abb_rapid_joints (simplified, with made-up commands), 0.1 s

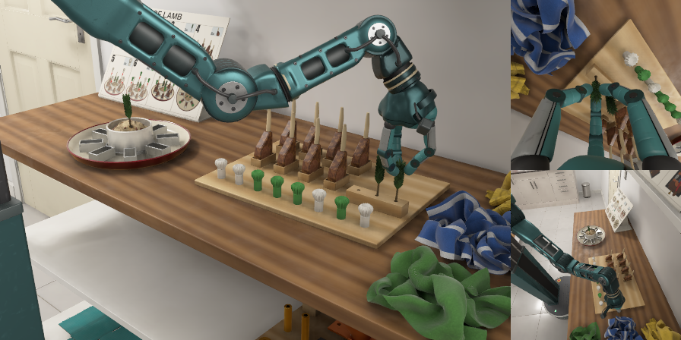R joints 35 43 70 -19 -81 -142, 538 -347 974, 7 6 -100, -28 96 4, 12, tips 0 -15 153, 13 7 153, -12 7 153. Torso joints 723. Base. Camera -402 -833 1415, 68 61 -40, 66 -75 -1
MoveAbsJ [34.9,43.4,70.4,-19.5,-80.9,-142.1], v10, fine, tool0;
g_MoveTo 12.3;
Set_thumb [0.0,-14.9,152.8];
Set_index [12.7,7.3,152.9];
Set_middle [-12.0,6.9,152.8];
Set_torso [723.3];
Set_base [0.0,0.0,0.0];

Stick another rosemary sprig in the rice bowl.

MoveAbsJ [34.9,43.3,70.4,-19.5,-80.9,-142.1], v10, fine, tool0;
g_MoveTo 0.0;
Set_thumb [0.0,-4.7,147.2];
Set_index [-0.6,-0.9,144.5];
Set_middle [1.3,-0.3,144.3];
Set_base [0.1,0.0,0.0];
